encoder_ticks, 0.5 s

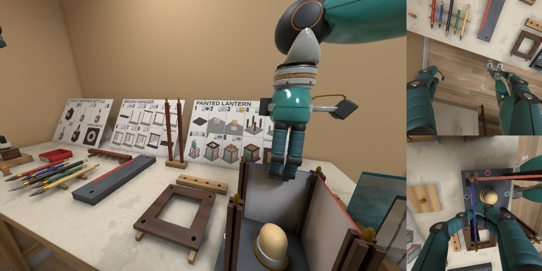R joints 91 53 -75 102 96 -86 -94, 437 -116 154, -8 3 -100, -95 29 9, 0, tips 0 -8 145, 12 6 146, -12 6 146. L joints 97 93 -61 94 -72 110 -62, 415 419 376, -1 0 -100, 1 -100 0, 126, tips 0 75 145, 12 -74 147, -12 -74 147. Torso joints 473. Base. Camera 201 7 291, 95 7 -29, 8 -100 0
3083,2645,1194,3214,3137,1075,977,0,0,-8,145,12,6,146,-12,6,146,3153,3108,1359,3113,1227,3300,1342,126,0,75,145,12,-74,147,-12,-74,147,473,0,0,2048

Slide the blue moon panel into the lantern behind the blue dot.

3083,2645,1194,3214,3137,1075,977,13,0,-18,145,12,16,146,-12,15,146,3153,3108,1359,3112,1227,3301,1342,126,0,75,145,12,-74,147,-12,-74,147,473,0,0,2048
